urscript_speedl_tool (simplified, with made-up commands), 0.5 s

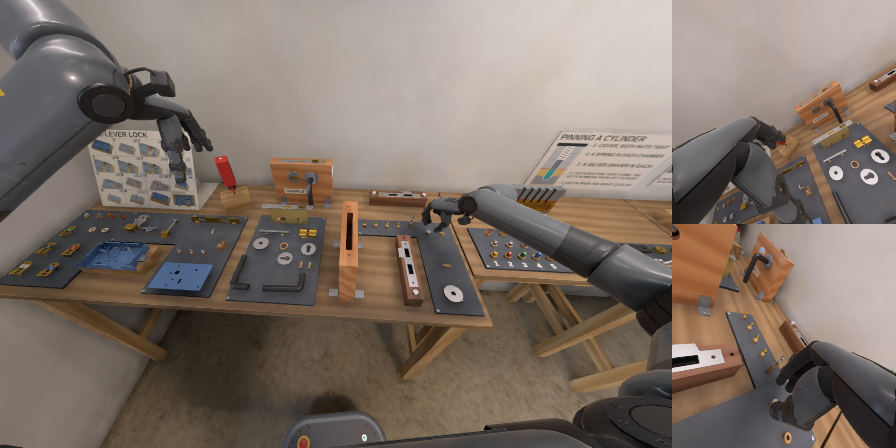R 328 544 535, -3 100 5, -52 -5 85, 24, tips 17 27 124, 25 67 125, 6 67 125, -13 40 66. L -284 224 402, 0 100 0, 7 0 -100, 96, tips 17 13 122, 29 -106 123, 6 -107 125, -18 -107 121. Base. Camera 613, 0 71 70, 100 0 0

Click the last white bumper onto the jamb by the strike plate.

right: speedl(in_tool([-0.027, 0.019, 0.005, -0.01, 0.01, 0.15]), a=5)
right: rq_move(191)
right: set_thumb([0.000, 0.000, 0.000])
right: set_index([0.000, 0.000, 0.000])
right: set_middle([0.000, 0.000, 0.000])
right: set_ring([0.000, 0.000, 0.000])
left: speedl(in_tool([0.000, 0.000, 0.000, 0.00, 0.00, 0.00]), a=5)
left: rq_move(0)
left: set_thumb([0.000, 0.000, 0.000])
left: set_index([0.000, 0.000, 0.000])
left: set_middle([0.000, 0.000, 0.000])
left: set_ring([0.000, 0.000, 0.000])
set_base([0.000, 0.000, 0.000])
